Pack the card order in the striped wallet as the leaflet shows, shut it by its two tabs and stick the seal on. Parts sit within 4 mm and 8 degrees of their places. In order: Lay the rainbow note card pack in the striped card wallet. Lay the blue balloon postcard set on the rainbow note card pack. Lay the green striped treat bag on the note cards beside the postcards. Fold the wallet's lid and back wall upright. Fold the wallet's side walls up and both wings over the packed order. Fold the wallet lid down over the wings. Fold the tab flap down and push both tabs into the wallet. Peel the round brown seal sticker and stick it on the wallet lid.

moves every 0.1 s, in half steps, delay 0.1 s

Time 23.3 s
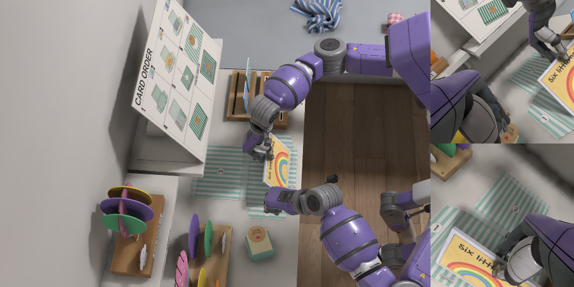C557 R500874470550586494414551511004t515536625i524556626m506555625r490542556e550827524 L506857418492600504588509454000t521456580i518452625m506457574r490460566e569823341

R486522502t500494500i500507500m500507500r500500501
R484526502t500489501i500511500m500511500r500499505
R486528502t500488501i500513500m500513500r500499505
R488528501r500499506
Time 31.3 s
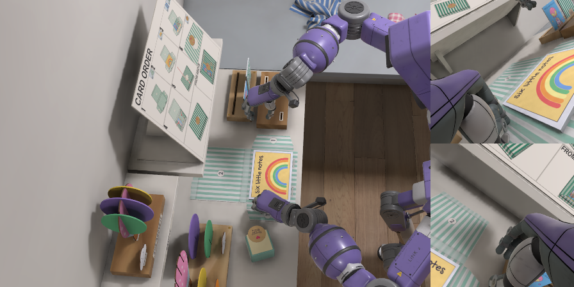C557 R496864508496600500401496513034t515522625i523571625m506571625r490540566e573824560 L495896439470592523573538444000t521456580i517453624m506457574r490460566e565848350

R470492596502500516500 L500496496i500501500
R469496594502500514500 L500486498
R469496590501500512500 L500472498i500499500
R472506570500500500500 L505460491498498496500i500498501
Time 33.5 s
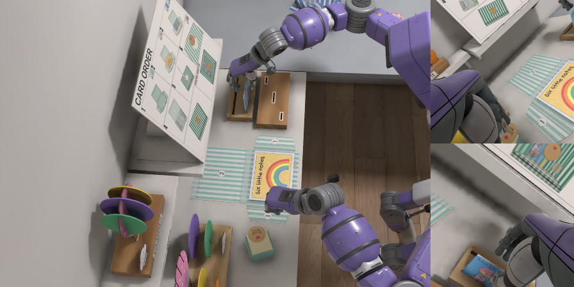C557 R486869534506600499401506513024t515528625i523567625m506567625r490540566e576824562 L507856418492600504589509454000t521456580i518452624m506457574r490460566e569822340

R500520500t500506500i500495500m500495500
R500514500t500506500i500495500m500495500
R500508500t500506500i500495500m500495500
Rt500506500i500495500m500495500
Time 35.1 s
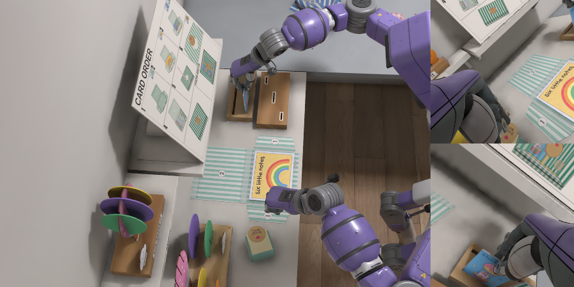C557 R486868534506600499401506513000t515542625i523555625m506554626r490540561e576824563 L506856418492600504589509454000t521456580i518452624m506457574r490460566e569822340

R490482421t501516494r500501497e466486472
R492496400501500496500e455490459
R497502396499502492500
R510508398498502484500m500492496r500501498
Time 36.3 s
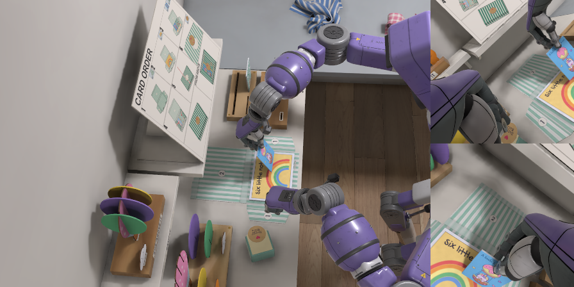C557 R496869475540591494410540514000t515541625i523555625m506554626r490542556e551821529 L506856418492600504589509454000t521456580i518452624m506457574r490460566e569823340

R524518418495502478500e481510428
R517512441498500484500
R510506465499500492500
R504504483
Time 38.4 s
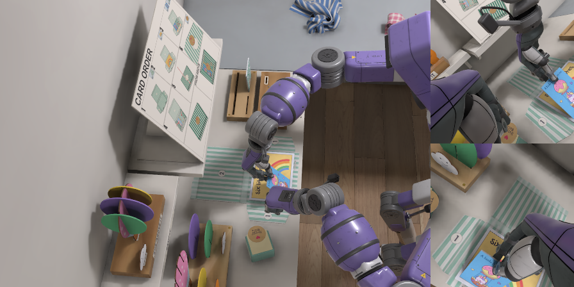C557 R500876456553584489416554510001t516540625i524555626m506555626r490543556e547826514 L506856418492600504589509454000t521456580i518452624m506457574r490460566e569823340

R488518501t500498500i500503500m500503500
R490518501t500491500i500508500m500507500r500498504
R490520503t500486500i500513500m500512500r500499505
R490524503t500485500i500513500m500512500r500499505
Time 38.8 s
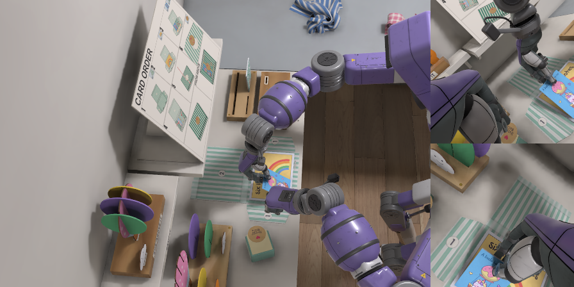C557 R497880456553584489416554510012t515534625i523562625m506561626r490542558e547828511 L506856418492600504589509454000t521456580i518452624m506457574r490460566e569823340

R492524501i500507500r500499506
R494524501t500495499
R496526500m500501499r500499504
R496528500
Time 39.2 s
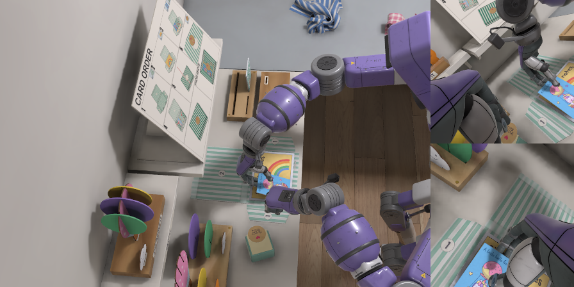C557 R496885457553584489416554510034t515522625i523572625m506571626r490541564e547830510 L506856418492600504589509454000t521456580i518452624m506457574r490460566e569823340

R494524501
R496518500
R498510500
hold
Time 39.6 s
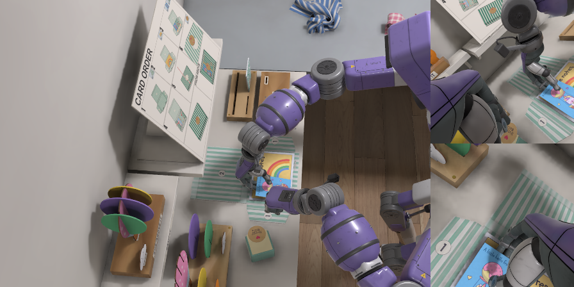C557 R495890457553584489416554510035t515522624i523572625m506571625r490540566e548833509 L506856418492600504589509454000t521456580i518452624m506457574r490460566e569823340

R498500500
R488500501i501500500
R478496503
R478480503
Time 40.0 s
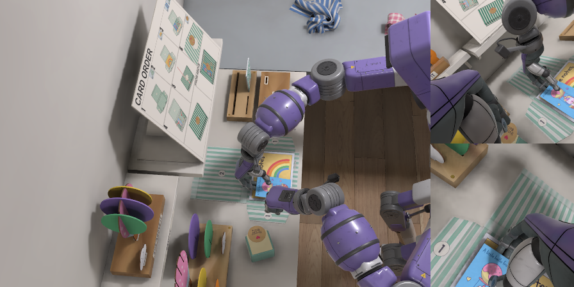C557 R494891457553584489416554510034t515522624i523571625m506571625r490540566e548833508 L507856418492600504589509454000t521456580i518452624m506457574r490460566e569823340

R485462510500500502500
R501456538503500510500e501474554
R515456571504500518500e513476607
R523460592505500522500
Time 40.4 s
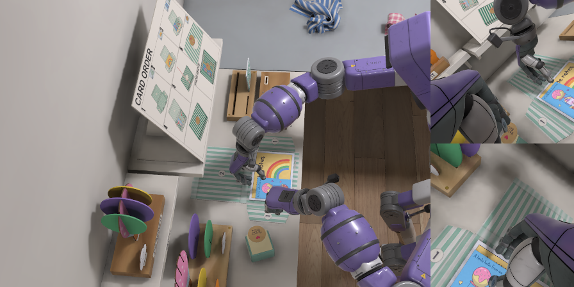C557 R491883463549587490414549511034t515522624i524571625m506571625r490540566e548828517 L506857418492600504589509454000t521456580i518452624m506457574r490460566e569823340

R524464598505500524500
R524468598505500524500
R524468600505500524500
R526468600505500522500e556484594
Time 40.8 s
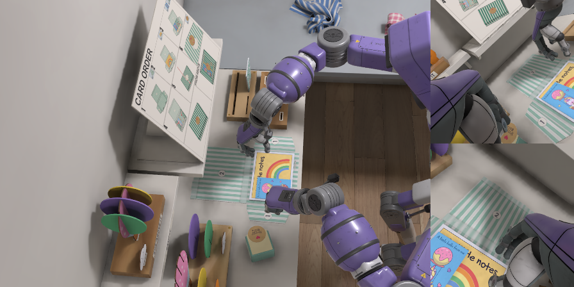C557 R495877481534594493407535512034t515522624i524571625m506571625r490540566e554826536 L506856418492600504589509454000t521456580i518452624m506457574r490460566e569823340

R526470600505500522500e563484589
R524470600505500524500e571486584
R522470598505500524500
R520470598505500524500
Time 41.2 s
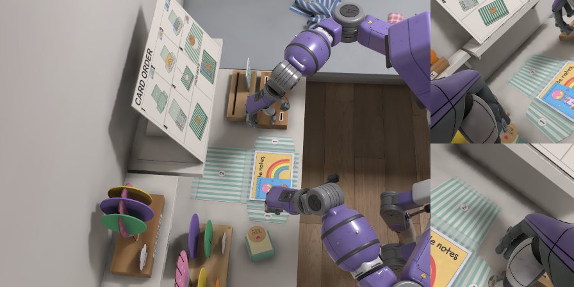C557 R500870503517599496402517514034t515522624i524571625m506571625r490540566e568823556 L507856418492600504589509454000t521456580i518452624m506457574r490460566e569823340

R514474599505500522500
R501478603505500522500
R486484602504500520500
R472492602504500518500e550494526
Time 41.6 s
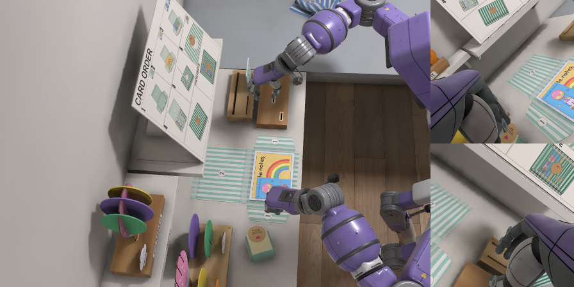C557 R502864524499600500401499514034t515522624i524571625m506571625r490540566e585822569 L507856418492600504589509454000t521456580i518452624m506457574r490460566e569823340

R466494597502500516500
R463494595502500514500
R465498593501500512500
R469504572500500502500
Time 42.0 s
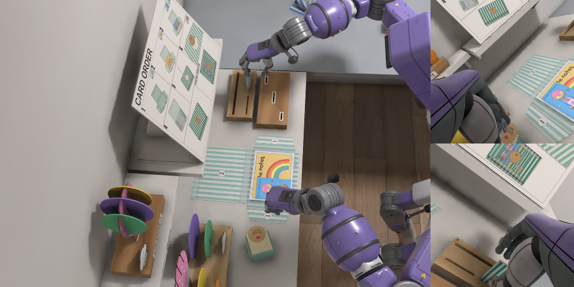C557 R495862546488599502402487513034t515522624i524571625m506571625r490540566e594822573 L507856418492600504589509454000t521456580i518452624m506457574r490460566e569823340

R474512550499500490500
R481520525497500478500
R489522507497500474500
R494516499498500480500
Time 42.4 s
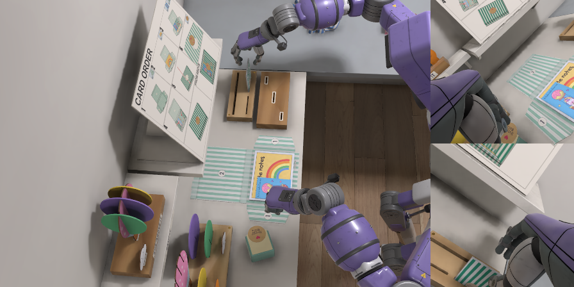C557 R489866558497600500401497513034t515522624i524571625m506571625r490540566e587822570 L506856418492600504589509454000t521456580i518452624m506457574r490460566e569823340

R498508498501500488500
R500504498501500494500
R500502500500500498500
hold
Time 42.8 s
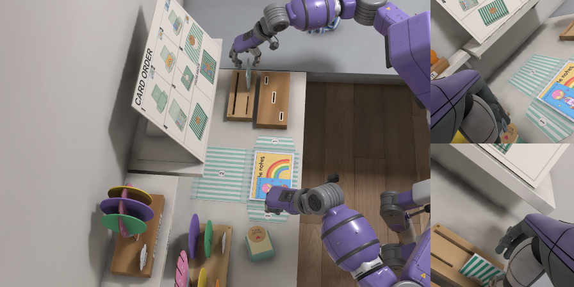C557 R489867557505600500401505513034t515522624i524571625m506571625r490540566e584822568 L507856418492600504589509454000t521456580i518452624m506457574r490460566e569823340

hold
L499508510500502502500
L498518520502504504500
L499532538505506507500
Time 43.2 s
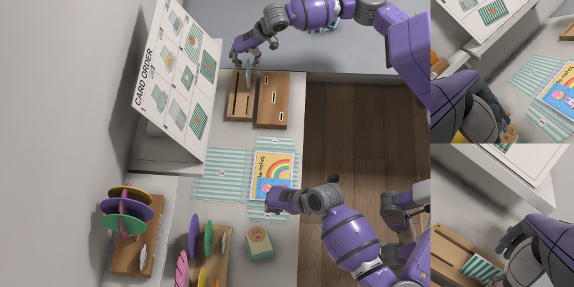C557 R489867557505600499401505513034t515522624i524571625m506571625r490540566e584822568 L506857420491600505588510454000t521456580i518452624m506457574r490460566e568824341

L499546555507508511500e482524516
L498558569510510515500e475532525
L497564575510512517500
L497566577510512517500
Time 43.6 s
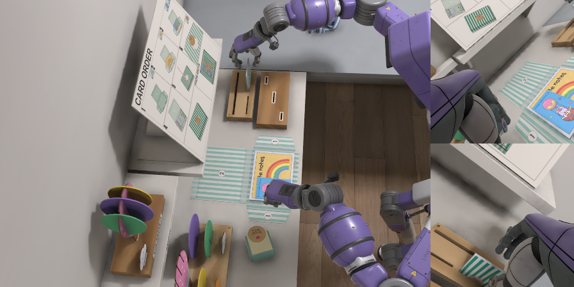C557 R489867558505600499401505513034t515522624i524571625m506571625r490540566e584822568 L506868432483598511584520449000t521456580i518452624m506457574r490460566e563831346

L497566577510512515500
L497562573510512515500
L498558567510510515500
L499552544507506511500
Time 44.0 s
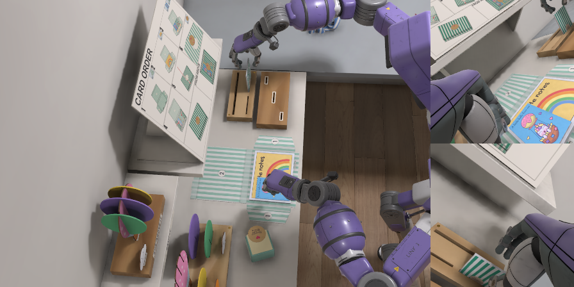C557 R489867558505600499401505513034t515522624i524571625m506571625r490540566e584822568 L505880447475595519577531444000t521456580i518452625m506457574r490460566e559841353

L499544524505504505500e500530516
L499538510e503518508
L500532502e505516505
L500524498e504512503
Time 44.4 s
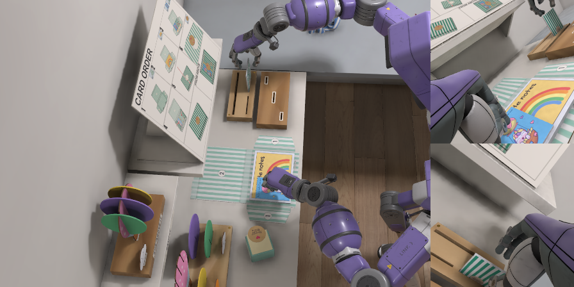C557 R489867557505600499401505513034t515522624i524571625m506571625r490540566e584822568 L504890454471593523573537443000t521456580i518452625m506457574r490460566e559848357

R500500500 L500514500
L500506500
hold
hold
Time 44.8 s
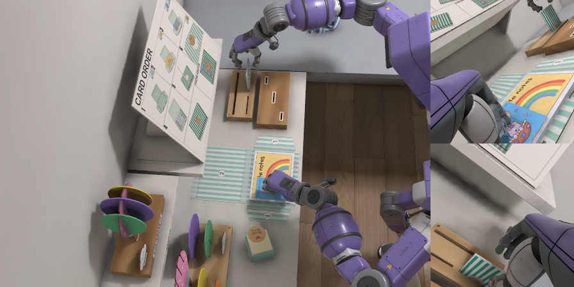C557 R489867558505600499401505513034t515522624i524571625m506571625r490540566e584822568 L504894454471593523573537443000t521456580i518452625m506457574r490460566e560850357

hold
L500502500
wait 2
L496502500i499500500
L494502501
L494500501i499499500
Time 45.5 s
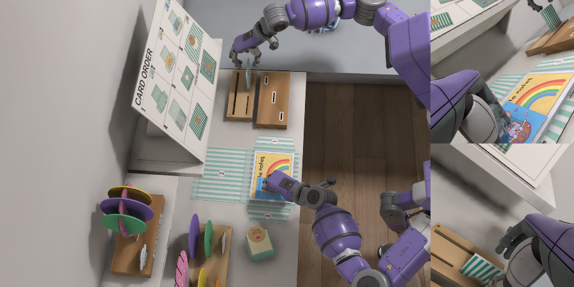C557 R489867557505600499401505513034t515522624i524571625m506571625r490540566e584822568 L504894454471593523573537443000t521456580i517453624m506457574r490460566e560850357

L494500501
hold
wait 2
L498502502i499497501
L494502503
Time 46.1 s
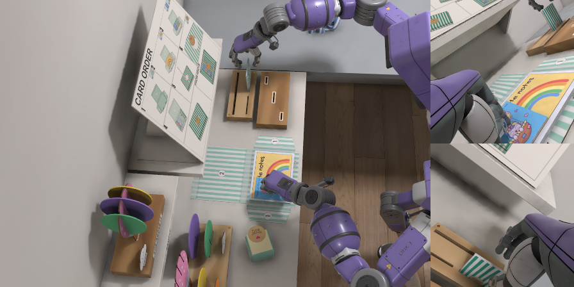C557 R489867557505600499401505513034t515522624i524571625m506571625r490540566e584822568 L503894454471593523573537443000t521456580i518454624m506457574r490460566e559850358

L492500503i499496501
hold
L496502500i499497501
L498500500i499496501
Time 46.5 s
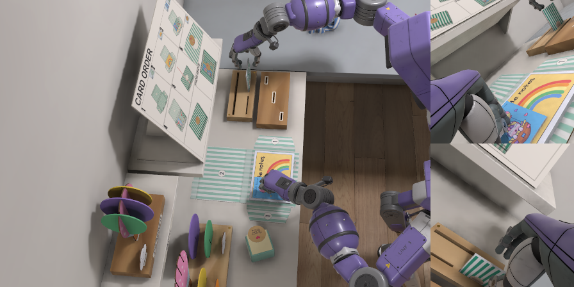C557 R489867557505600499401505513034t515522624i524571625m506571625r490540566e584822568 L502894455471593523573537443000t521456580i517453624m506457574r490460566e559850359

L498496500
L500492500
L500482500
L500472498i500498501
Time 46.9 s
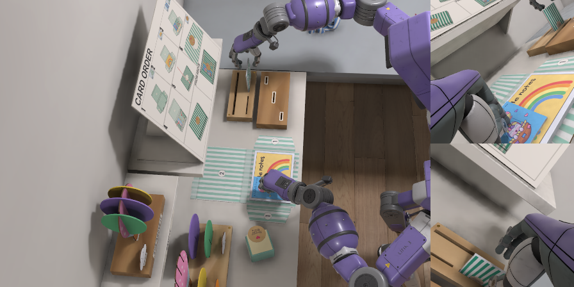C557 R489867557505600499401505513034t515522624i524571625m506571625r490540566e584822568 L502893455471593523573537443000t521456580i517453624m506457574r490460566e558850359

L501458488498498498500
L503446473497496494500i500499500
L504440451495494491500i500501500
L508438431490492487500e515434456
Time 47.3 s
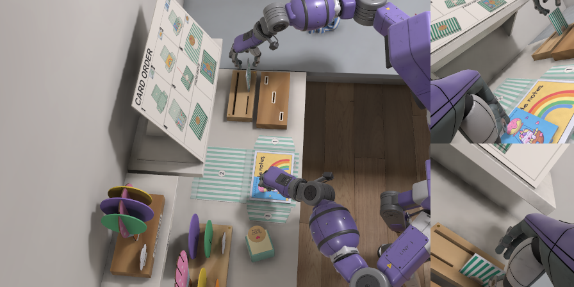C557 R489867558505600499401505513034t515522624i524571625m506571625r490540566e584822568 L502884452472594522574535443000t521456580i517451625m506457574r490460566e558845356

L508438420490490485500e523432455
L508440420490490485500e529436456
L508438418490490485500e533442460
L506440421490490485500
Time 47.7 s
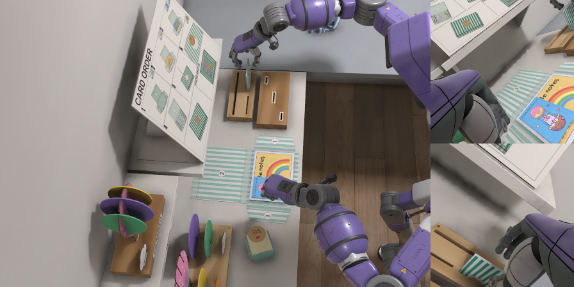C557 R489867557505600499401505513034t515522624i524571625m506571625r490540566e584822568 L504869433481597513582522447000t521456580i517452625m506457574r490460566e565828344

L507444429490490485500
L506448437492492487500
L505466455495494491500
L503478471495496495500
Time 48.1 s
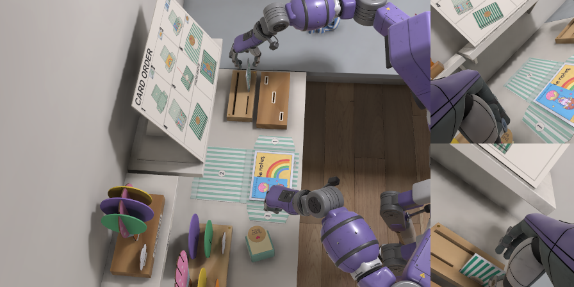C557 R489867557505600499401505513034t515522624i524571625m506571625r490540566e584822568 L506859420490599506587512451000t521456580i517452625m506457574r490460566e570823340

L500490486498498496500
hold
hold
hold
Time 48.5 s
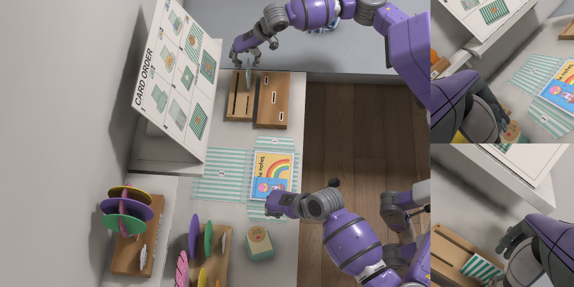C557 R489867557505600499401505513034t515522624i524571625m506571625r490540566e584822568 L506856416492600505588509453000t521456580i517452625m506457574r490460566e571821339

R500506500t500504500i500495500m500496500
R500512500
R500520500i500494500m500496500
R500524500t500503500i500494500m500496500e500502500
R500522500t500503500i500494500m500496500
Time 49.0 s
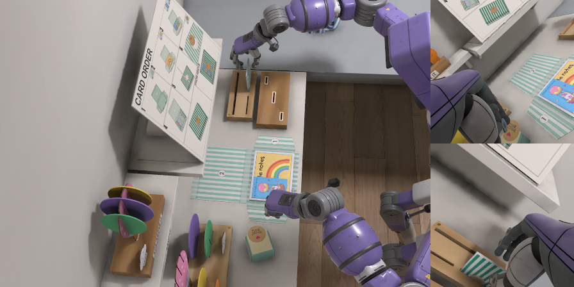C557 R489870557505600499401505513026t515525624i524566625m506568625r490540566e584823568 L506856416492600504588509453000t521456580i517452625m506457574r490460566e571821339

R502514500t500503500i499494500m500496500
R502508500t500503500i499494500m500496500
Rt499504500i500494500m500496500
Ri500494499m500496500
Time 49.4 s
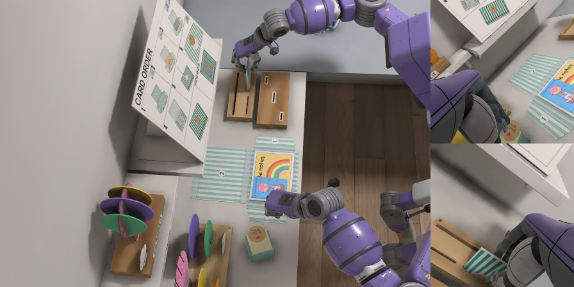C557 R489873557505600499401505513017t516529624i524559626m506563625r490540566e585824568 L506856416492600504588509453000t521456580i517452625m506457574r490460566e571821339

Rt500504500i500494499m500496500
Rt500504500i500495500m500496500
Rt500504500m500495500
Rt500504500m500495500
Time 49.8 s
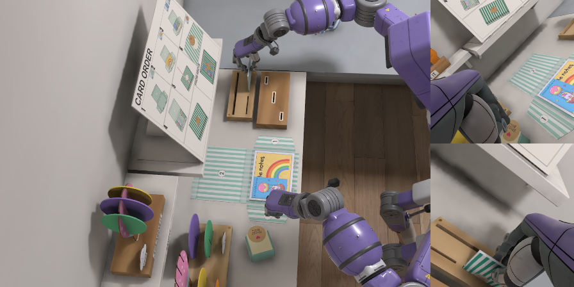C557 R489873557505600499401505513007t515533624i524552625m506558625r490540566e585824568 L506856416492600505588509453000t521456580i517452625m506457574r490460566e571821339

Rt500499500m500495500
Rt500501500i499498499m500500499
R500488500t501507498i499495498m500499499r500500499
R500474500t501514496i498493498m500497498r500500497
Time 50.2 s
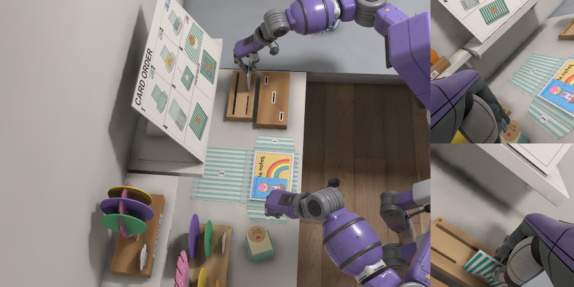C557 R489873557505600499401505513003t515534624i524551626m506552625r490540566e585824568 L506856416492600505588509453000t521456580i517452625m506457574r490460566e571821339

R501454494t502517494i498492497m499495497
R500446484t501514495r500500497
R494462452t501515495i497490496m499495498r500500497
R488482419t502514495m500493497
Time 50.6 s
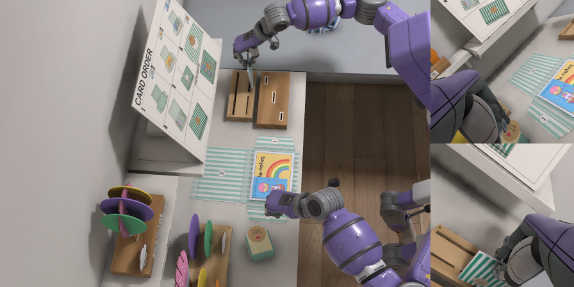C557 R489865556505600499401505513000t515537624i524550626m506553624r490540563e584821568 L506856416492600504588509453000t521456580i517452625m506457574r490460566e571821339

R491496396499500494500r500500497e465492476
R499502395499500490500e458488471
R511508394498500484500r500501497
R522514397497502478500
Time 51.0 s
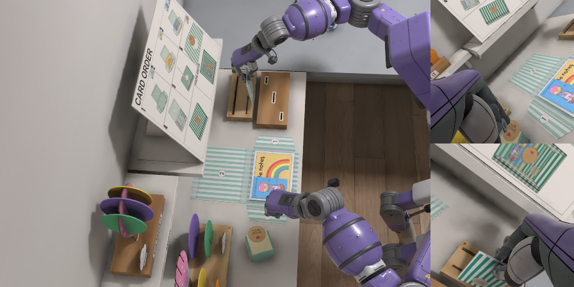C557 R488863533510600499401510513000t515537624i524550626m506552624r490540559e575819562 L506856416492600504588509453000t521456580i517452625m506457574r490460566e571821339

R526516398495502474500
R526518398495502472500r500501498
R526520400497502472500e453498449
R528520400497500472500e453494445
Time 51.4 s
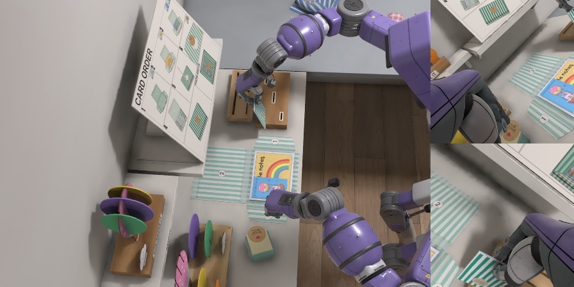C557 R494866514526597496404526514000t515537624i524550626m506552624r490542557e567820555 L506856416492600504588509453000t521456580i517452625m506457574r490460566e571821339

R528518398497500474500e454504439
R528518400497502474500e458510437
R525518406495502476500e462508438
R522518419495502478500
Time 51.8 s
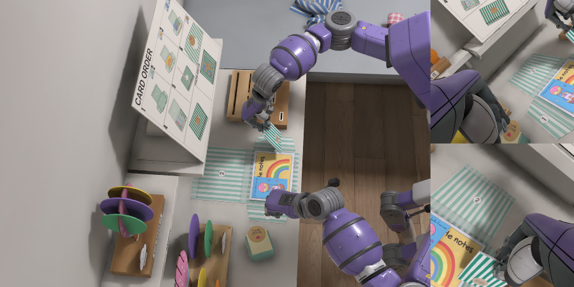C557 R500870492544590493412545514000t515537624i524550626m506552624r490542556e557820542 L506856416492600504588509453000t521456580i517452625m506457574r490460566e571821339

R517510441498502484500
R511506462499500490500
R504504483
R501502494498500498500
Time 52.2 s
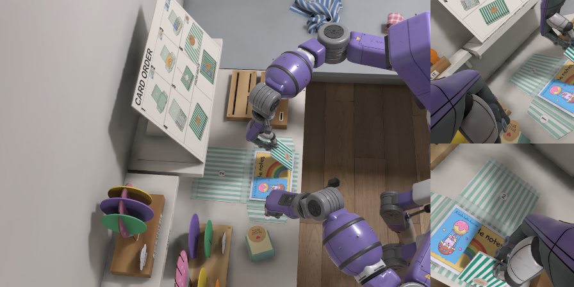C557 R505872478555583491418556514000t515537624i524550626m506552624r490542556e552822532 L506856416492600504588509453000t521456580i517452625m506457574r490460566e571821339

hold
R500500500500500500500
hold
R500502502502504502500
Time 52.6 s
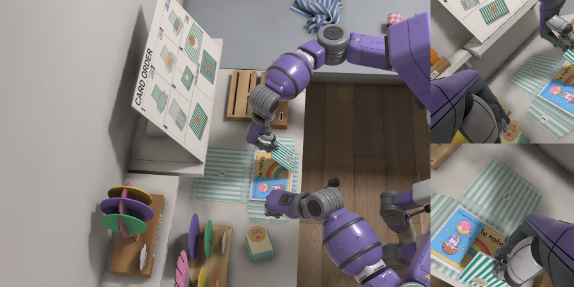C557 R505872477555583491418556514000t515537624i524550626m506552624r490542556e552822532 L506856416492600505588509453000t521456580i517452625m506457574r490460566e571821339

R500508500504506503500
R498514500507510507500
R498516500509514509500
R500516500507512507500
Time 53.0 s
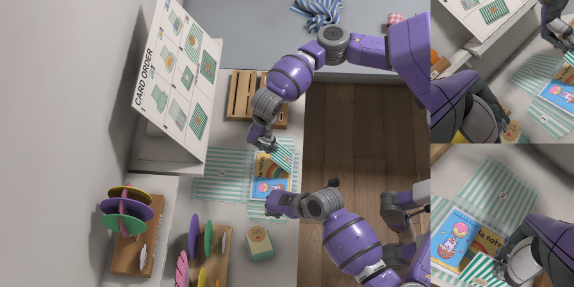C557 R504875477551586491417551522000t515537624i524550626m506552624r490542556e552823532 L506856416492600505588509453000t521456580i517452625m506457574r490460566e571821339

R500516500504506503500
R500510500
hold
hold
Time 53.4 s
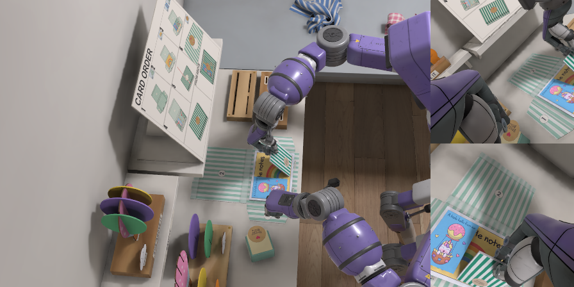C557 R504877477549587491417550526000t515537624i524550626m506552624r490542556e552824532 L506856416492600504588509453000t521456580i517452625m506457574r490460566e571821339

R500500498t501507498i499496498m500496498
R498502496t500501500i500499500m500499500
R494504499t500499500i500501500m500501500
R492508501t500499500i500502500m500502500
R490512501t500498500i500504501m500503500
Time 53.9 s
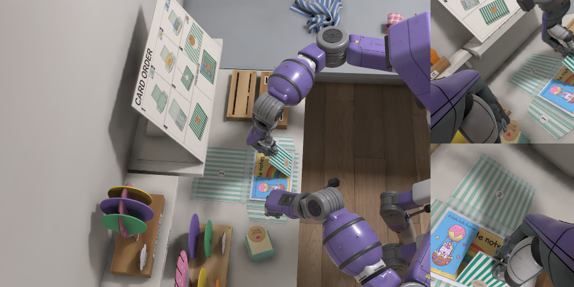C557 R503878477549587491417550525003t514535624i524551626m506554625r490542556e552824531 L506856416492600504588509453000t521456580i517452625m506457574r490460566e571821339

R488514501t500498500i500503500m500503500
R488516501t500492500i500512500m500509500r500499504
R488520501t500487500i500516499m500514500r500498506
R490522499t501488500i499514500m500513501r500498506
